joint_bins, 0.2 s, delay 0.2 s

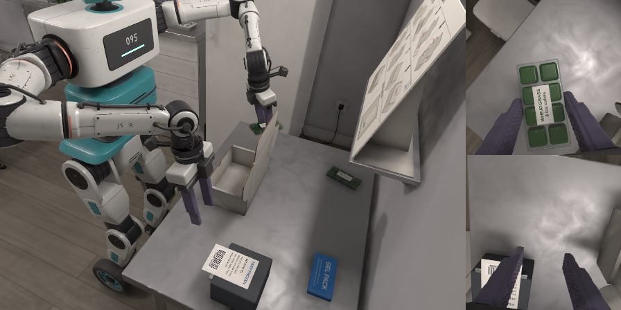R joints 106 49 -111 100 90 -72 49, 517 -255 138, 18 0 -98, -3 100 0, 56. L joints 103 34 -114 98 84 -78 -68, 516 211 111, 17 20 -96, 75 -66 -1, 58. Torso joints 392. Base. Camera 770 -696 741, -29 71 -64, 91 42 5

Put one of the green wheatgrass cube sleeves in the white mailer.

128 128 128 128 128 128 128 111 124 100 133 109 140 119 165 109 128 128 128 128
